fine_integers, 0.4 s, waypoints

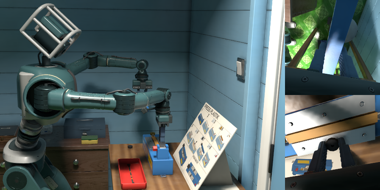R 552 -65 899, 0 -1 -100, 4 100 -1, 24. L 519 406 972, 0 -1 -100, 100 -1 0, 25. Base. Camera 230 -1763 1477, 13 97 -21, 99 -13 2
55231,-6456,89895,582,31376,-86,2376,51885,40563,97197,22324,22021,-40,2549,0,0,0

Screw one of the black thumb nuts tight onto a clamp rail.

55224,-6459,89892,15148,27415,-70,0,51866,40550,97313,22324,22020,-32,14,-19,-1,-2
